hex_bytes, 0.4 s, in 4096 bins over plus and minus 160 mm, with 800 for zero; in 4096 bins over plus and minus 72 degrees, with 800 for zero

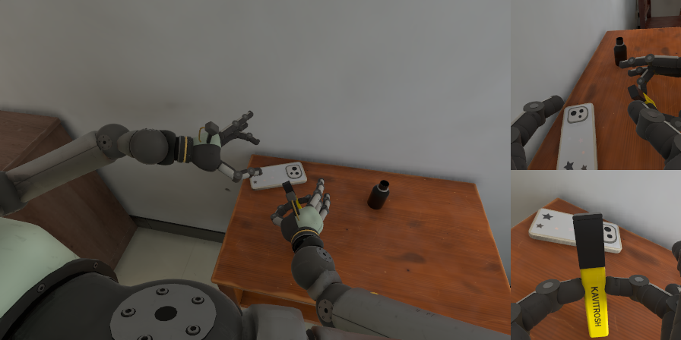R 70 601 403, -3 43 90, 93 -32 18, 14, tips 0 -18 128, 23 78 145, 0 14 130, -23 78 145. L -29 490 462, 93 33 15, 6 26 -96, 63, tips 0 41 145, 23 -103 129, 0 -39 147, -23 -103 129. Camera 1408, -4 76 65, 100 5 0

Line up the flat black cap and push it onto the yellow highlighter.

549B0B64D9126055CCFFF8008008008008008008008008008008008008008027F68008008007FA800800800800800800800800800800800800
